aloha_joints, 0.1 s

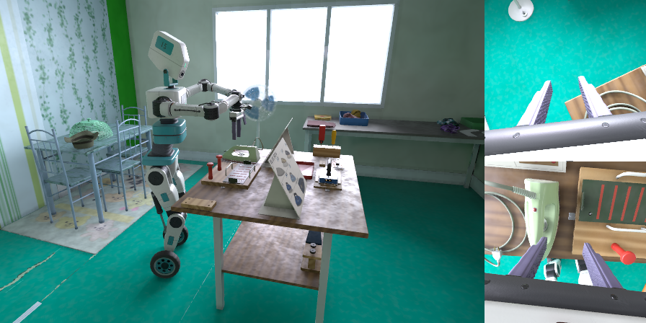R joints 88 21 -79 87 -92 101 87, 485 -75 198, -1 0 -100, -37 -93 1, 70. L joints 113 55 -118 100 -105 84 100, 530 400 196, 24 37 -90, 82 -57 -1, 52. Torso joints 388. Base. Camera 479 -2008 679, 2 95 -32, 100 -2 0
[1.969, 0.958, -2.053, 1.750, -1.831, 1.467, 1.750, 0.40, 1.532, 0.364, -1.377, 1.510, -1.609, 1.758, 1.517, 0.55, 0.388, 0.000, 0.000, 0.000]

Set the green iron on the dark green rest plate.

[1.970, 0.958, -2.053, 1.750, -1.831, 1.466, 1.749, 0.40, 1.549, 0.220, -1.391, 1.319, -1.635, 1.735, 1.439, 0.55, 0.388, 0.000, 0.000, 0.000]
